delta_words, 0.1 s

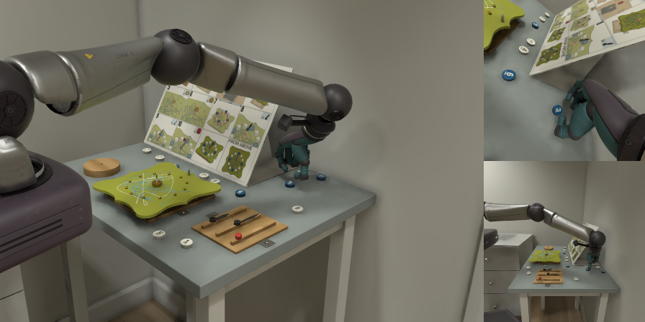R 126 484 1126, 0 100 -1, -49 1 87, 20, tips 16 22 106, 17 71 108, 6 44 74, -10 40 66, -22 39 60. Base. Camera 507, 1 37 93, 100 -2 0

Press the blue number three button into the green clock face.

R down 4 tipaway 0 open 1t500500500i499500500m500500500r500500500l500500500 B500500500
